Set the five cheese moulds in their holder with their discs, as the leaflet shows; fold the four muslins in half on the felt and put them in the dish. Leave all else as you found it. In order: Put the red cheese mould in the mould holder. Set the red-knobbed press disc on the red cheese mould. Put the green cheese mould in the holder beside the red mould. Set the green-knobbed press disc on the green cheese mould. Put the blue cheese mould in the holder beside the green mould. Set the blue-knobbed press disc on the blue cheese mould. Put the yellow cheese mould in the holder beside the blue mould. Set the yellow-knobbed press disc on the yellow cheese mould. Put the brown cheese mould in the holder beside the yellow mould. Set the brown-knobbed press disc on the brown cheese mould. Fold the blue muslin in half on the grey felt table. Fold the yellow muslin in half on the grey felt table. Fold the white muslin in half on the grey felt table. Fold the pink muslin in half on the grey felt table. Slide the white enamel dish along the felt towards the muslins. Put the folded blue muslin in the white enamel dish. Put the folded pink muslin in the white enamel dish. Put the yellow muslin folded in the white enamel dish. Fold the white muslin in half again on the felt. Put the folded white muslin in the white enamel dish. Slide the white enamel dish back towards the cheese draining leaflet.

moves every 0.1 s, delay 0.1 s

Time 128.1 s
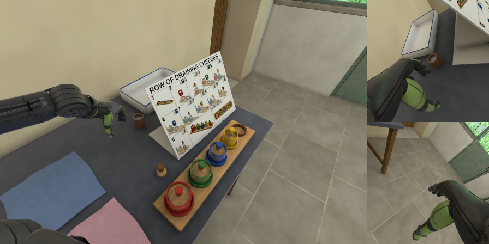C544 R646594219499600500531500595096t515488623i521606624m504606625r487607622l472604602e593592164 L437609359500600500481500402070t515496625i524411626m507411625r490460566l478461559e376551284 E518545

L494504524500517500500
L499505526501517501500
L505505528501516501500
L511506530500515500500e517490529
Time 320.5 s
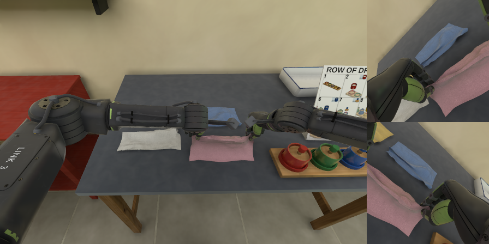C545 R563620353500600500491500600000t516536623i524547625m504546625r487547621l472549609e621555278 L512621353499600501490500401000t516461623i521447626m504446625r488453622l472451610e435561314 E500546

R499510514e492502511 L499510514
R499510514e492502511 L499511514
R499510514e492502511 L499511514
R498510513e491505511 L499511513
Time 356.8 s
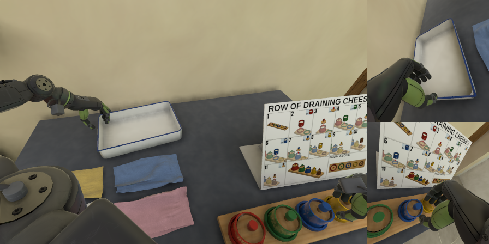C543 R595602290500600500551500586035t515522624i521572625m504572625r487572621l473575609e627549205 L418613370500600500423500436036t515479624i521428625m504428625r488427621l473425609e381545286 E535544

L532499513500505500500 B495505524
L533498512500505500500 B495505524
L532498510500505500500 B495505524
L533499510501505500500 B495505525
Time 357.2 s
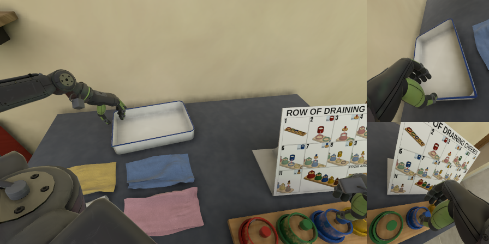C543 R595602290500600500551500586035t515522624i521572625m504572625r487572621l473575609e627549205 L432613375500600500418500442036t515479624i521428625m504428625r488427621l473425609e385547296 E535544

L534499509501505500500 B495505525
L534498509500505500500 B495505525
L535498508500505500500 B495505525
L535499508500505500500 B495505526
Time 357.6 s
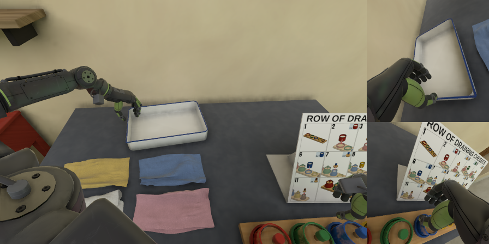C543 R595602290500600500551500586035t515522624i521572625m504572625r487572621l473575609e627549205 L446613380500600500414499449036t515479624i521428625m504428625r488427621l473425609e389549306 E535544

L535498507501505500500 B495506526
L535498506500505499500 B495506526
L535498506500505499500 B495505525
L535499505501505500500 B495505525
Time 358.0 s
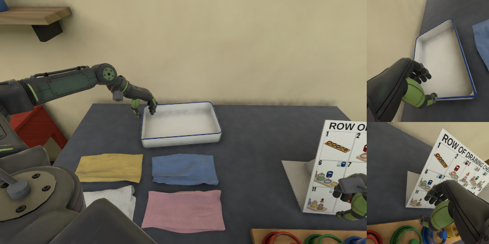C543 R595602290500600500551500586035t515522624i521572625m504572625r487572621l473575609e627549205 L462613384500600500411500455036t515479624i521428625m504428625r488427621l473425609e396552316 E535544

L536498503501505500500 B495505525
L535498503500505500500 B495505525
L535498503500505500500 B495505525
L535498503501505500500 B495505525
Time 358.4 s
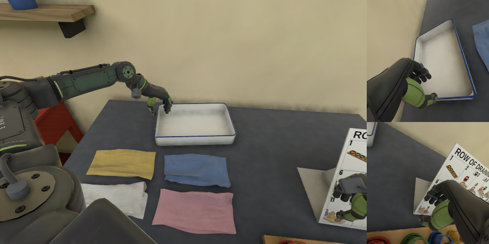C543 R595602290500600500551500586035t515522624i521572625m504572625r487572621l473575609e627549205 L477613386500600500407500462036t515479624i521428625m504428625r488427621l473425609e404555325 E535544

L535498502501505500500 B495505525
L535498501500504500500 B495505525
L535498500500504500500 B495506525
L534499499500505500500 B495505524
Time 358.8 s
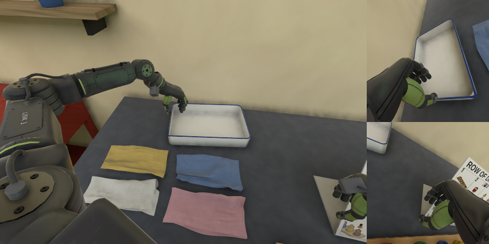C543 R595602290500600500551500586035t515522624i521572625m504572625r487572621l473575609e627549204 L492613388500600500405500469036t515479624i521428625m504428625r488427621l473425609e414558332 E535544

L533499499501505500500 B495505524
L534498498501505500500 B495505524
L533498497500505499500e526499512 B496505523
L532499497500505499500e527501511 B496505523
